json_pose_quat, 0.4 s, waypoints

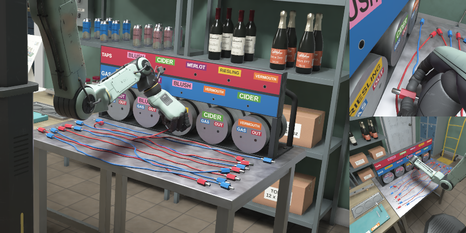R 641 -64 46, 42 11 -90, -5 -99 -14, 3, tips 23 40 128, 25 69 129, 8 55 76, -14 52 67. Base. Camera -859 -987 558, 82 51 -25, 54 -84 7
{"arm": {"position": [0.641, -0.064, 0.046], "rotation": [0.065, -0.974, 0.041, -0.211], "gripper": 0.003, "thumb": [0.023, 0.040, 0.128], "index": [0.025, 0.069, 0.129], "middle": [0.008, 0.055, 0.076], "ring": [-0.014, 0.052, 0.067]}, "base": [0.000, 0.000, 0.000]}

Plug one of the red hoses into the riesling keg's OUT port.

{"arm": {"position": [0.657, -0.066, 0.042], "rotation": [0.063, -0.976, 0.042, -0.203], "gripper": 0.000, "thumb": [0.025, 0.055, 0.120], "index": [0.027, 0.057, 0.124], "middle": [0.008, 0.054, 0.076]}}
